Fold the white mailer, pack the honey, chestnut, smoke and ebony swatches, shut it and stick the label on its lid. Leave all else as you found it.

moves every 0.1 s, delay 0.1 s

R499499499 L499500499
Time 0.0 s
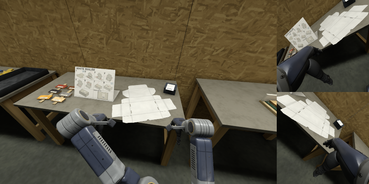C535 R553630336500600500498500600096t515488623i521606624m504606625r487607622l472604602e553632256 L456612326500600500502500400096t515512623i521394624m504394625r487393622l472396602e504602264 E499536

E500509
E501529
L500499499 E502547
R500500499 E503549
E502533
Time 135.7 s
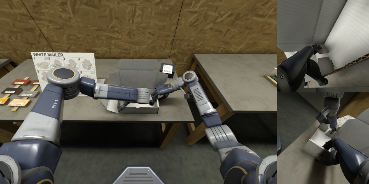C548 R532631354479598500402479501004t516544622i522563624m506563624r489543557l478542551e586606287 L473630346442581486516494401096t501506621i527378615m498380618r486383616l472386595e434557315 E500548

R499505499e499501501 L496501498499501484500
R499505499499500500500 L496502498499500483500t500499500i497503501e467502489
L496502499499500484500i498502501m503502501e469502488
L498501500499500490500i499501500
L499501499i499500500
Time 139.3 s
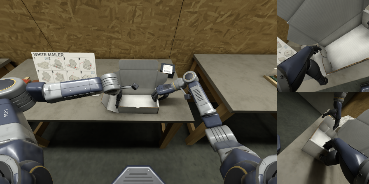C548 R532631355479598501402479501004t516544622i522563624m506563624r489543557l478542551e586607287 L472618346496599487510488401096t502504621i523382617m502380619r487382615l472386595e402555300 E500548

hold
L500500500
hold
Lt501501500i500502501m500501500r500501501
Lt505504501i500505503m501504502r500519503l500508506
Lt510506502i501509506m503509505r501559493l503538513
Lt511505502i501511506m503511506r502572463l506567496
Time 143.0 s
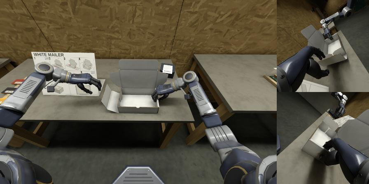C548 R532631355479598501402479501004t516544622i522563624m506563624r489543557l478542551e586607287 L435608355537593507409537480044t515483625i524424626m506423626r490460566l478461560e386577274 E500548

L496523503501512492500
L504529502501507491500
L509530500501502492500
L507519499500500495500
L503506499
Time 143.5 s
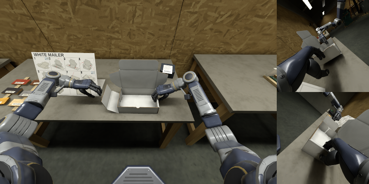C548 R532632355479598501402479501004t516544622i522563624m506563624r489543557l478542551e586607286 L434621355551586501414551498044t515483625i524424626m506423626r490460566l478461560e394584283 E500548

hold
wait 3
L501499500
hold
hold
Re500505502 L513505499500500494500e505513501
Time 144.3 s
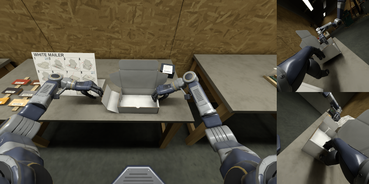C548 R532632355479598501402479501004t516544622i522563624m506563624r489543557l478542551e586607287 L435622356552585501415552497044t515483625i524424626m506423626r490460566l478461560e395585284 E500548

L525511499500500489500
L529508499500500489500
L528501499501500490500
L528496499501500492500
L527492499500500494500
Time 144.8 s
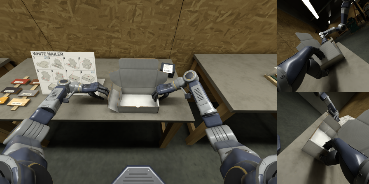C548 R532630355479598501402479501004t516544622i522563624m506563624r489543557l478542551e587606287 L448623355567575501425567498044t515483625i524424625m506423626r490460566l478461560e400592283 E500548

L527490499500500496500i500499500e503504499
L527491499500500497500
L527494499
L527498498
L525504498i500498500
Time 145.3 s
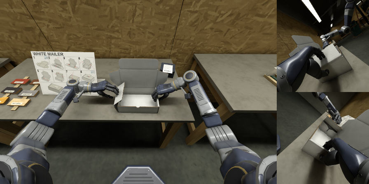C548 R532630355479598501402479501004t516544622i522563624m506563624r489543557l478542551e586606287 L463619355571570501430571498044t515483625i524424625m506423625r490460566l478461560e402596283 E500548

L521510499i500499500
L514515500i500501500e506503504
L507517501i500501500
L502512501
hold
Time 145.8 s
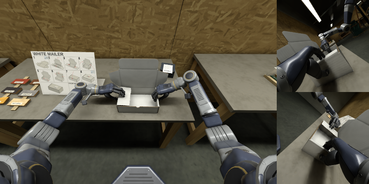C548 R532630355479598501402479501004t516544622i522563624m506563624r489543557l478542551e586606287 L471625356571570501430571498046t515483625i524423625m506422625r490460566l478461560e406599284 E500548

hold
Lm500501499
L501501499t500500499
L501504499i500501500m500502499
L502507499m499502500
L502509499t500499500m499500500
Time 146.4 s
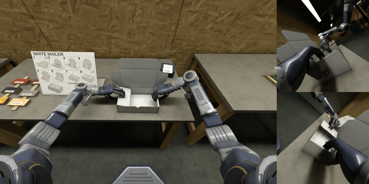C548 R532630355479598501402479501004t516544622i522563624m506563624r489543557l478542551e586606287 L471627356571570501430571498046t515484624i524423625m507422625r490460566l478461560e406599284 E500548

Ri499489496 L501509499500500501500t500494500i500503500m500502500r500500499l500499499
L502510499500500505500t500492500i500504500r500500497l501500497
L503510499500500508500t500494500m500504500l501499497
L505512499499500511500t500496500m500502500r500500497
L505514499498500512500t500498500i499501500m500501500r500500497l500500498
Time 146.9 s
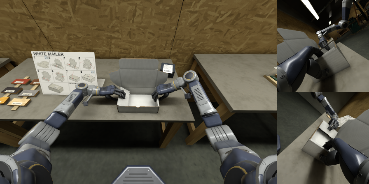C547 R533630356479598501402479501004t516544622i522563624m506563624r489543557l478542551e587606287 L471629356566575503425566499041t515480624i524424625m506424625r490459563l479461557e406599284 E500548

L505516499498501512500t499500500m500499500l500500498
L505517498497501511500t500501500
Lt500502500i500500499r500501501l500499500
L504517498496501504500t500504501i500499500r500502504l500500503
Lt500503500m500500501r500501505
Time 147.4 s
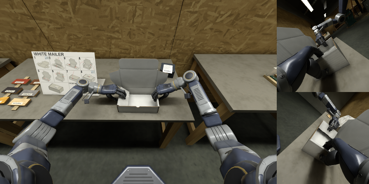C547 R532630356479598501402479502004t516544622i522563624m506563624r489543557l478542551e586606288 L471629357555583504417555499042t515480624i523423625m506423625r490458560l479460555e403596285 E500548

Lr500502505l500500503
L504517498496501502500i501501500r500501505l500500502
Lm500502500r500502505
Li500501500m500501500r500502505
L504514499496501503500t500495500i500506500r500502504l501501501
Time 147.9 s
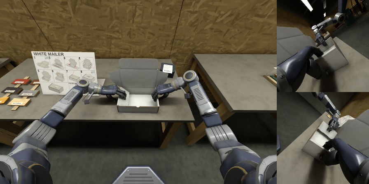C547 R532630356479598501402479501004t516544622i522563624m506563624r489543557l478542551e586606288 L471630357554584505416554499045t515483624i524423626m506423626r490459564l478460559e403597285 E500548

L504514499496501505500m500501499r500501502e501495506
L504514498496501508500i499500500
L504514498496501509500t500496500i499498500
L504514498496502509500
L504513498496502509500t500497500r500500502
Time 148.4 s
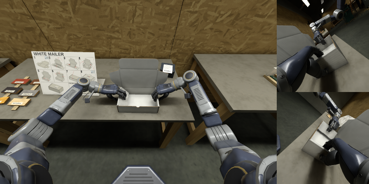C547 R533630356479598501402479501004t516544622i522563624m506563624r489543557l478542551e587606288 L471630357547588505412547498038t515477624i523424626m506424625r490459564l479461560e402594285 E500548

L504512498496501509500t500497500
L504511498496501509500t500497500
L504508498496501508500t500497500
L504504498496501508500t500497500
L504501498497501509500t500497500
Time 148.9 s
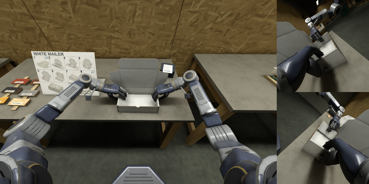C547 R533630356479598501402479501004t516544622i522563624m506563624r489543557l478542551e587606288 L470630356535594503406535497034t515473624i523424626m506423625r490460563l479461560e400590287 E500548

L503498498497501509500t500497500r500500503
L502497498498501508500t500497500
L501497499499501506500t500500499i500502499
L500498499499501504500t501488497i500508499m500507499r500500499l500499498e500489506
Lt502477491i499513497m500512497r500500497l501500497
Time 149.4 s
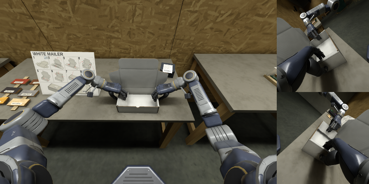C548 R532630355479598501402479501004t516544622i522563624m506563624r489543557l478542551e586606287 L470629355523597501403523498033t515472624i523424625m506423625r490460566l479461560e399584289 E500548

L499499499500500501500t503470488i499515497m500514496l501500497
Lt503474489m500509497r500500497l501500497
Lt503476490i499508498m500507498r500500497
Lt502477490i500506499l500500498
Lt502477490i500506499m499505499r500500497l500500498
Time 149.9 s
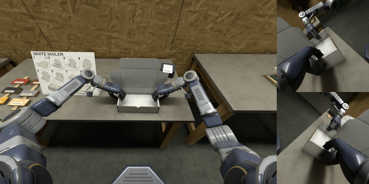C548 R533630355479598501402479501004t516544622i522563624m506563624r489543557l478542551e587606287 L469629355520598501402520498009t516461622i522437623m506436622r490459561l479461555e399582290 E500548

Lt502476490i500508499m499506499l500499498
Lt503476489i499509498m499507498r500499497l501499498
Lt503475489m500507498l500499498
Lr500499498
Lr500499498l500499499
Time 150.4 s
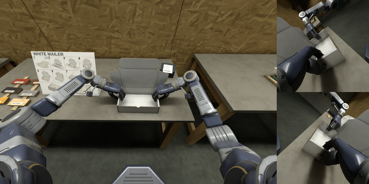C548 R533630355479598501402479501004t516544622i522563624m506563624r489543557l478542551e587606287 L469629355521598500402521498007t516460623i523438624m506437623r490459558l479460552e399582290 E500548

Ll500499499
Rt503521489m500492496 Lt502476488r500499498
L505501499l500499499
L505505499
L505509499
L505512499t502475488i499506498
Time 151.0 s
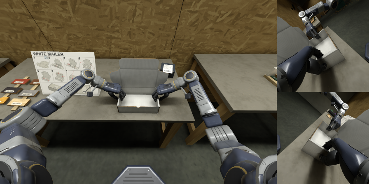C548 R533630355479598501402479501004t516544622i522563624m506563623r489543557l478542551e587606287 L469630356521598501402521498005t516459623i523440624m506439622r490457556l478458551e399583290 E500548

L505517498t503476488i499507497m500506498
L505522498
L506525498
L505525498
L504525498496500502500
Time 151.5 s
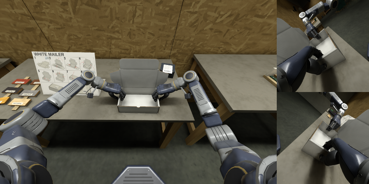C547 R533631356479598501402479502004t516544622i522563624m506563623r489543557l478542551e586606288 L469630357522597504403522498005t516460623i523440623m506439622r490457556l478458551e399584291 E500548

L504525498
hold
hold
L504518498
L503511498
L503505498
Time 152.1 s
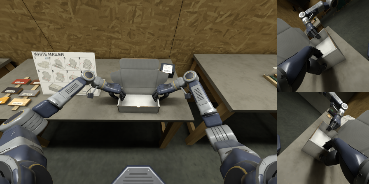C547 R533630356479598501402479502004t516543622i522563624m506563623r489543557l478542551e586606288 L469630357521598504402522498005t516460622i523440623m506439622r490457556l478458551e399584291 E500548

L503499498e501495504
L503498498
Lt503474488i499509497m499507497
L503499499499500499500
L503500499
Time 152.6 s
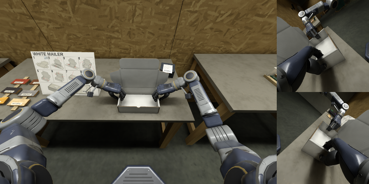C548 R533630355479598501402479501004t516543622i522562624m506563623r489543557l478542551e587606287 L469630356520598501402520498004t516459623i523440623m506439623r490457556l478458551e399582290 E500548

L503503499
L503506499
L503509499
L503513499
L502516499
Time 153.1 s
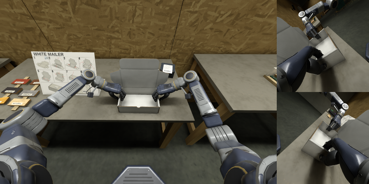C547 R533630355479598501402479502004t516543622i522562624m506563623r489543557l478542551e586606287 L470630356521598502402521498004t516459623i523441623m506439623r490457556l478458551e399583290 E500548

L502519499
L502523499
L502526499
hold
hold
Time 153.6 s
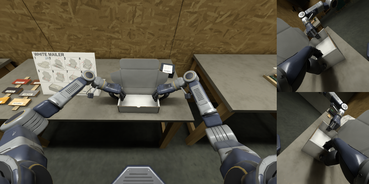C547 R533631356479598501402479502004t516543622i522562624m506563623r489543557l478542551e586606289 L469631357522598503402522499004t516459622i523440623m506439623r490456557l478458551e399585291 E500548

L502525498496500501500
hold
Rt503522489m500493497
hold
R497504500t502517492i499492497m500495498 L503523499t502481492i499507498m500506498r500500499
R495503499498501500500t501506498i500497499m500498499 L504517499t501493498i500502500m500502500
R494501498t500499500i500501500m500501500r500500499 L506510498496500502500t500501500i500499500m500499500r500500501
R493499498499501499500t500499500i500503500m500502500r500500501 L507502498496500502500t500502500i500498500m500498500r500500501e502494506
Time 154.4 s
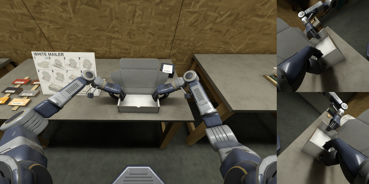C547 R533630356480598501402480503006t516541623i522562624m507563623r489543557l478542551e586606288 L470631357521598503402521499006t516460623i523440624m506439623r490456556l478458551e399584290 E500548

R492496498500502498500t501499499i500504500m500504500r500500501 L508495498497500502500t500502499i500496500m500496500r500500501
R492492497500501497500t501499499i500505500m500505500 L508489498498499504500t500501499i500495500m500495500
R492486497500500495500t500485499i501514501m500513501r500500502l500498504 L508483498499499506500t500513499i500486501m500486501r500502503l500502504
R493472498499500492500t500473500i501522502m500521502r501497504l500499503 L508470498500500508500t500524500i500478502m500478502r500501504l500501503
R494460498499501490500t500471499i501517502m500516502r500499504l501498506 L506459498500500510500t501526499i500482501m500483502r500502506l501502506e501466513
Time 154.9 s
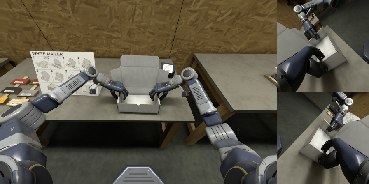C548 R530625354487599500401487505032t516526624i523574624m507573624r490543559l478540553e586605288 L473625355512599500401512498032t515475624i523429624m506428624r490457559l478459553e399579292 E500548

R499459496499505491500t499484500i500507501m500507501l501499504 L501459496499494509500t500515500i500492500m500493501r500500503l500500503e496464507
R502465493499510494500t499498500i500499500r500500502l501499504 L499465492499488506500t500502500m500499500r500500502l500500503e491473498
R504475491499515497500t500504501r500500502 L496476490499484502500t499496501r500500502l500500502e486483490
R505484489499518499500r500500502l500500502 L495485489499482500500e484488486
R506489489499518501500r500500502 L494490489499482499500r500501501e485491485
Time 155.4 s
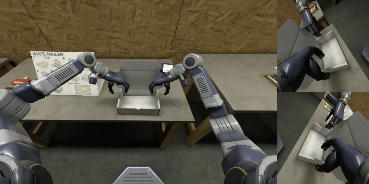C548 R530607351499600499403499523062t515508624i523584626m507585626r490541563l479539559e589597294 L472607352501600499402501478061t515492624i523416625m506416625r490458564l478460558e395563293 E500548

R506491489499518501500t500501500 L494491489499482499500r500501501l501500501e486489485
R507492489499518501500r500499501 L494491489498481499500
R507492489498518501500r500499501 L495491489499481499500r500501501
R506491490498518501500 L495491488499482499500i500499500l500501501
R506491490499518501500 L494491488499482499500
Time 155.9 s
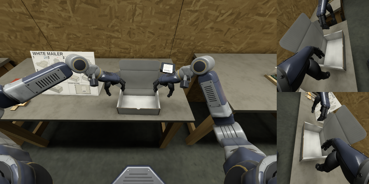C548 R534601346496600497417498556060t515509624i524584626m507585626r490541566l478539560e592601288 L469601346504600498416502445060t515491625i523416625m506416625r490459566l479460559e387556284 E500548

R506491489499518501500e504502492 L494491489499481499500
R506491489499518501500e504500493 L495491489499481499500
R506491489499518501500e503501496 L495491489498481499500
R506492489499518501500 L494491489498481499500
R507491489499518500500 L494491489499482499500
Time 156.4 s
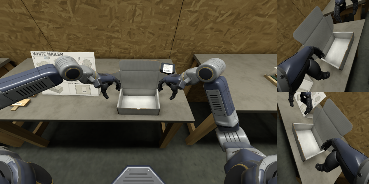C548 R537597340493600498442498581060t515509624i524584626m507585626r490540566l478539560e594603284 L466597341506600497441502419060t515491625i523415625m506416625r490460566l479461560e383546276 E500548

R506491489499518500500 L495491488499482499500e497495493
R506491489499518501500e510490501 L495491488499481499500e498503497
R506491489499518501500e519482501 L494492489499481499500e499506499
R506491489499518501500e521477501 L495491489499481499500
R506491489499518501500e520474502 L495491489498482499500e501500503
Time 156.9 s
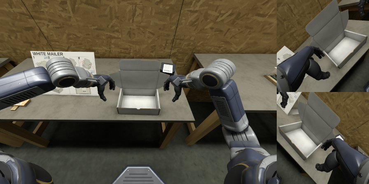C548 R541592335491600499473499596060t515509624i524584626m507585626r490540566l478539560e599598284 L463592335509600499474501404060t515491625i523415625m506416625r490460566l479461560e381543272 E500548

R506491489498518501500e519472503 L495491488498482500500e502505506
R506491490498517501500e516472504 L495492489499483500500
R503494494499510501500e510483502 L497495493500489500500
R501498497
hold
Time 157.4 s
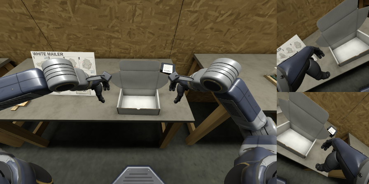C548 R543588331489599499500501600060t515509624i524584626m507585626r490540566l478539560e607585286 L460588330510599500501500400060t515491625i523415625m506416625r490460566l479461560e382542273 E500548

hold
hold
hold
R500500498
L500500498
hold
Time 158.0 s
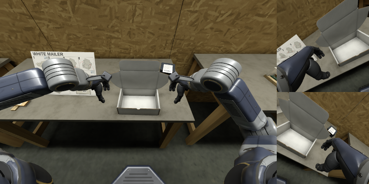C548 R543588330489599499499501600060t515509624i524584626m507585626r490540566l478539560e608585286 L460588330510599500501500400060t515491625i523415625m506416625r490460566l479461560e382541273 E500548

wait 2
Lt500501500i500499501
Lt500505501i500494502m500496501r500500503l501500501
Lt500513500i499487501m500489501r499499524l501502514
Lt500517499i498486500m499483501r497475550l499490538
Lt500515498i498487498m498483500r496441550l494460546
Li499492498m498489499r498441529l490438528
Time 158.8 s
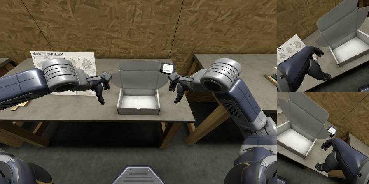C548 R543588330489599499499501600060t515509624i524584626m507585626r490540566l478539560e608585285 L460588330510599500501500400084t515503625i522402626m506405626r489458594l480463578e382541273 E500548

Lr500459505l494449505
Lr501483498l499475494
Ll501490495
Ri500501500 Ll500494497
Rt500495501i500506501m499503500r500500503l501500501 Ll499494497
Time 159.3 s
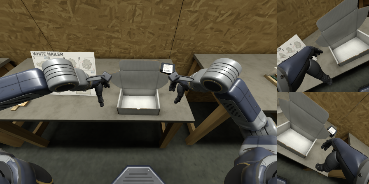C548 R543588330489599499499501600060t515509624i524584626m507585626r490540566l478539560e608585285 L460588330510599500501500400096t515512623i521396625m504394625r487394622l473402605e382541273 E500548

Rt500487501i499511501m499510501r499501525l501498514 Lr500499500
Rt500482499i498517499m498517500r497526551l499510538
Rt500485497i498515497m498518499r497555550l495542546
Rr499559528l491561528
Ri499504499r500540506l495550505
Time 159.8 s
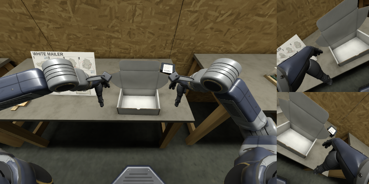C548 R543588330489599499499501600095t515492624i522602625m505601626r488564617l478550599e608585285 L460588330510599500501500400096t515512623i521396625m504394625r487393622l471396602e382541273 E500548

Rr500518498l499525494
Rt500499500r500508498l501509496
Rr500504499
hold
Rl500501500
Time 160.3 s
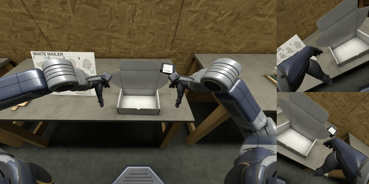C548 R543588330489599499499501600096t515488623i521606624m504606625r487607621l473602603e608585285 L460588330510599500501500400096t515512623i521396625m504394625r487393622l471396602e382541273 E500548

hold
Rl499502499
hold
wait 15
Le499507502
Le499517505
